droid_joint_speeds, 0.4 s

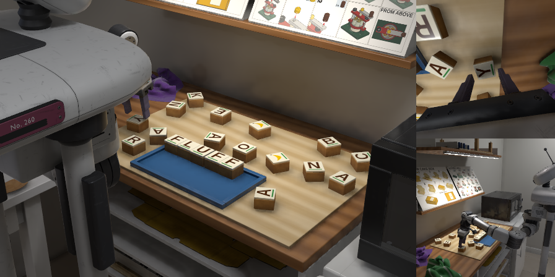R joints -88 92 77 102 89 93 159, 674 310 914, 18 2 -98, -12 99 0, 54. Torso joints 552. Base. Camera -408 -843 1624, 69 57 -45, 64 -77 0

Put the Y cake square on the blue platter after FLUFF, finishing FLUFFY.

[-0.02, -0.08, 0.10, 0.05, 0.10, -0.08, -0.01, 0.53, 0.000, 0.000, 0.000, 0.000]
